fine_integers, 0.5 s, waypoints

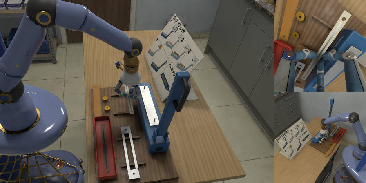R 472 216 91, 0 -1 -100, 92 38 -1, 16, tips 0 -19 133, 12 8 131, -13 8 131. Base. Camera 619 -518 818, -11 72 -68, 97 21 7
47158,21613,9101,-17459,-26109,102,1591,0,-1876,13254,1201,778,13144,-1250,792,13131,0,0,0

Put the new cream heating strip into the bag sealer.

56208,19861,11102,-17528,-26217,167,83,0,-1670,13115,1088,642,13050,-1132,662,13040,8,3,0
